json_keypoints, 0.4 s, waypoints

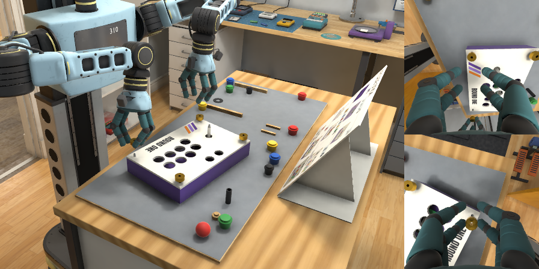R 399 -157 121, 16 -30 -94, -90 -43 -2, 18, tips 19 -17 131, 19 17 131, -19 17 131, -19 -18 131. L 402 105 160, -2 -12 -99, 100 -6 -1, 34, tips 18 25 131, 19 -25 131, -19 -25 131, -19 25 131. Base. Camera 1082 -743 679, -52 68 -52, 78 63 3
{"right": {"points": [380.0, -120.2, 233.5, 416.3, -148.5, 121.1, 382.3, -164.6, 120.5], "thumb": [18.6, -16.7, 131.3], "index": [18.6, 17.1, 131.1], "middle": [-18.6, 17.3, 131.1], "ring": [-18.6, -17.8, 131.3]}, "left": {"points": [404.1, 118.5, 278.9, 428.7, 103.0, 159.4, 374.8, 106.4, 160.1], "thumb": [18.4, 25.0, 131.0], "index": [18.6, -25.1, 131.3], "middle": [-18.6, -24.6, 131.0], "ring": [-18.6, 24.6, 130.6]}, "base": [0.0, 0.0, 0.000]}

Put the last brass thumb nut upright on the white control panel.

{"right": {"points": [380.4, -123.4, 230.7, 415.7, -153.4, 118.4, 381.2, -169.1, 118.2], "thumb": [18.6, -16.8, 131.3], "index": [18.6, 17.4, 131.2], "middle": [-18.6, 9.8, 128.4], "ring": [-18.6, -10.6, 128.3]}, "left": {"points": [402.2, 113.5, 276.8, 428.4, 101.8, 157.2, 374.5, 104.9, 157.3], "index": [18.6, -25.1, 131.2], "middle": [-18.6, -24.0, 130.6], "ring": [-18.6, 24.1, 130.2]}, "base": [0.0, 0.1, 0.000]}
